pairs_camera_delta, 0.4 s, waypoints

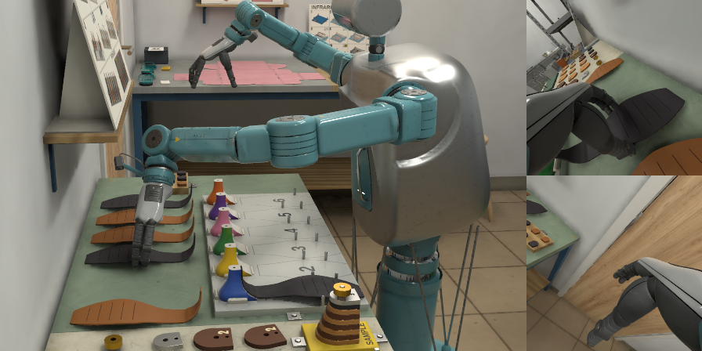R -144 -267 1998, -2 95 32, -99 2 -12, 96, tips 15 -12 123, 24 105 124, 6 106 125. L -241 152 1360, -17 94 29, -12 -31 94, 66, tips 15 -4 125, 24 -87 125, 6 -83 125. Base. Camera 602, 2 -95 -32

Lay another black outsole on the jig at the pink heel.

R: position x=+0 y=+0 z=+0 index index_x=+0 index_y=+0 index_z=+0 middle middle_x=+0 middle_y=+0 middle_z=+0 | L: position x=+6 y=-39 z=-12 rotation rx=-0.2 ry=+9.5 rz=+3.2 grip=-16 thumb thumb_x=+1 thumb_y=-6 thumb_z=+0 index index_x=+0 index_y=+4 index_z=+0 middle middle_x=+0 middle_y=+3 middle_z=-1 | base forward=+0 left=+0 turn_left=+0.0
